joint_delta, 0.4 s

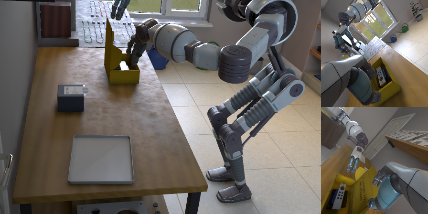R joints 134 65 -97 110 113 -38 -33, 737 -189 1043, 28 21 -94, 37 88 31, 47, tips 21 24 154, 30 91 155, 6 92 155. L joints 111 51 -83 111 102 -44 -41, 689 44 907, 22 -19 -96, -1 98 -20, 47, tips 21 -24 153, 30 -91 155, 6 -92 154. Torso joints 355. Base. Camera 1028 1817 1633, -24 -85 -48, -97 22 9

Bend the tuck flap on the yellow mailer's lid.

R581456440534290538884506t500498500i500502500m500503500 L496472481454524422490500t500500500i500500500m500501500 T497 B500500500
